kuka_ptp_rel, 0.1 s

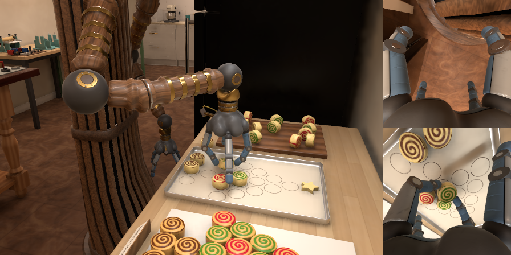R joints 87 55 -114 124 48 -92 35, 462 -334 935, 1 0 -100, 99 16 1, 46, tips 0 -33 179, 134 0 167, 0 33 179, -134 0 166. L joints -32 -43 5 84 6 -41 86, 65 297 524, -1 0 -100, -47 -88 0, 195, tips 0 110 179, 110 0 179, 0 -110 179, -110 0 179. Torso joints 522. Base. Camera 540 -1284 1442, -19 91 -38, 98 20 0

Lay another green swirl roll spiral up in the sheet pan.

R: PTP_REL {A1 0.36, A2 -0.04, A3 -0.49, A4 -0.79, A5 -0.29, A6 0.83, A7 -0.65}
R: GRIP(31.3)
